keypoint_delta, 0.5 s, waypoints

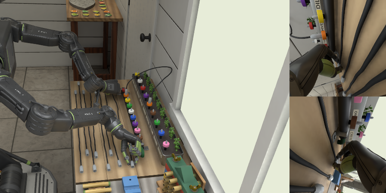R 29 924 981, 12 60 -79, 99 0 15, 1, tips 15 35 124, 16 59 125, 6 44 70, -10 40 62, -21 39 56. L -97 924 1510, -10 61 78, -99 1 -13, 1, tips 15 -35 124, 16 -58 125, 7 -44 72, -10 -40 63, -21 -39 57. Base. Camera 936, 5 53 85, 100 -9 0

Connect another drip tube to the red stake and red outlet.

R489401529497549550488545543t500507498i501492498m500500494r500501496l500501497 L494417523512536467501531470t501492498i502509498m500500495r500500495l500500496 B500500500
